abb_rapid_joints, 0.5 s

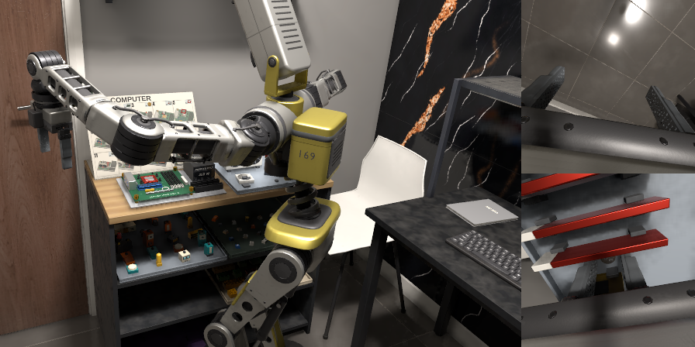R joints 65 94 -97 81 98 -58 23, 280 -606 19, 0 0 -100, 63 78 0, 32. L joints 122 68 -102 81 -81 109 -99, 432 444 332, 0 0 -100, -92 38 0, 110. Torso joints 404. Base. Camera -401 1227 798, 34 -84 -41, -91 -40 7
T_ROB_R: MoveAbsJ [64.8,94.3,-97.3,81.1,97.8,-58.2,23.3], vmax, fine, tool0;
T_ROB_R: g_MoveTo 31.7;
T_ROB_L: MoveAbsJ [121.9,67.5,-102.2,81.1,-80.6,109.1,-98.5], vmax, fine, tool0;
T_ROB_L: g_MoveTo 110.0;
Set_torso [403.7];
Set_base [0.0,0.0,0.0];

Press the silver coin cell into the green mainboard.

T_ROB_R: MoveAbsJ [64.8,94.4,-97.2,81.6,96.9,-58.1,24.1], vmax, fine, tool0;
T_ROB_R: g_MoveTo 24.7;
Set_base [0.0,0.1,0.0];
